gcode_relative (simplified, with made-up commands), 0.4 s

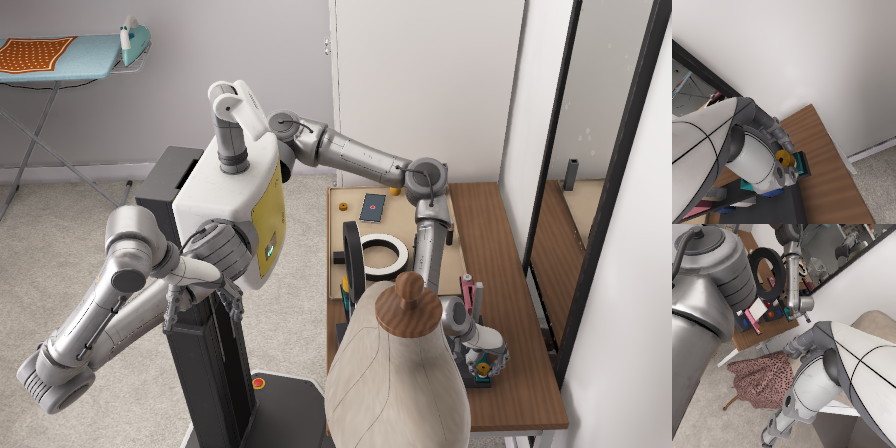R 129 -427 570, -3 -22 -97, 76 63 -17, 104, tips 9 -10 133, 25 112 135, 7 113 135, -11 113 131. L 661 -122 153, -2 1 -100, -93 -36 1, 23, tips 15 -30 134, 25 -65 135, 7 -72 135, -11 -43 71. Base. Camera 588 -1190 1515, -19 73 -65, 98 22 -4

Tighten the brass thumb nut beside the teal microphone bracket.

T2 G91 G1 X-2.3 Y0.6 Z0.4 A-0.7 B0.0 C-40.9 S5.8
T2 M100 (thumb) 1.1 -8.7 -2.1
T2 M100 (index) -1.1 5.5 -0.6
T2 M100 (middle) 0.1 6.2 -1.1
T2 M100 (ring) 0.0 -0.7 -5.3
